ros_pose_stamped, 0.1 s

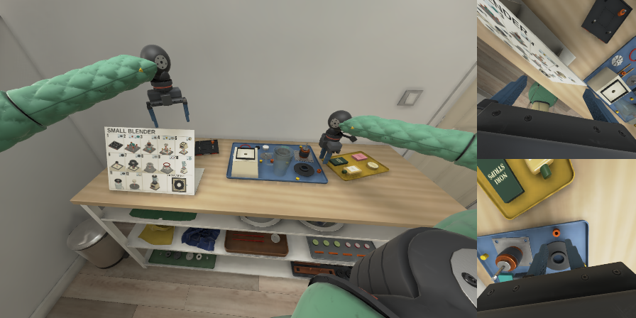R 535 -709 95, 0 0 -100, -90 43 0, 34. L 797 -56 321, 0 0 -100, 0 -100 0, 110. Base. Camera 138 -44 594, 72 -33 -61, -42 -91 0
right_pose: {position: {x: 0.5346, y: -0.7093, z: 0.0947}, orientation: {x: -0.534, y: 0.846, z: 0.001, w: 0.001}}
right_gripper: {position: 0.0338}
left_pose: {position: {x: 0.7974, y: -0.0563, z: 0.3207}, orientation: {x: -1.000, y: 0.000, z: 0.000, w: 0.001}}
left_gripper: {position: 0.1100}
base: {forward: 0.0000, left: 0.0000, turn_left: 0.000}

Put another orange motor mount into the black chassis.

right_pose: {position: {x: 0.5337, y: -0.7110, z: 0.0615}, orientation: {x: -0.531, y: 0.848, z: 0.001, w: 0.001}}
left_pose: {position: {x: 0.7988, y: -0.0565, z: 0.3199}, orientation: {x: -1.000, y: 0.000, z: 0.001, w: 0.001}}
base: {forward: -0.0001, left: 0.0000, turn_left: 0.000}
